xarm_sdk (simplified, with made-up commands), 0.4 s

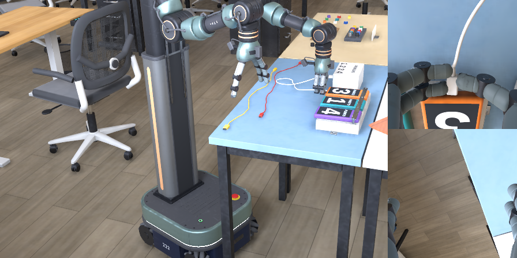R 545 -238 233, 0 0 -100, 0 100 0, 126, tips 0 -75 146, 12 74 147, -12 74 147. L 518 231 40, 0 0 -100, -30 95 0, 5, tips 0 13 129, 12 -8 130, -12 -11 131. Base. Camera 1496 -1388 839, -65 61 -45, 71 70 -7
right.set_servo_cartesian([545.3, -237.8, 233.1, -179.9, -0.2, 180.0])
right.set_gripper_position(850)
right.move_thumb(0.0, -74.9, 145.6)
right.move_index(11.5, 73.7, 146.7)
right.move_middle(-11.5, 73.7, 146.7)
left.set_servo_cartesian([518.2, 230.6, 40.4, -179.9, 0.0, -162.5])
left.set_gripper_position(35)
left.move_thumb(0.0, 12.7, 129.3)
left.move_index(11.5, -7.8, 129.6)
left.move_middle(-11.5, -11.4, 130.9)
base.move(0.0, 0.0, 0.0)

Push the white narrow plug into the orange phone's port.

right.set_servo_cartesian([544.6, -238.0, 233.3, -179.9, -0.1, 180.0])
right.move_index(11.5, 73.6, 146.8)
right.move_middle(-11.5, 73.6, 146.7)
left.set_servo_cartesian([516.5, 230.4, 41.0, -180.0, -0.1, -162.5])
left.set_gripper_position(136)
left.move_thumb(0.0, 22.6, 130.5)
left.move_index(11.5, -20.9, 129.8)
left.move_middle(-11.5, -20.5, 130.1)
base.move(0.2, 0.1, 0.0)
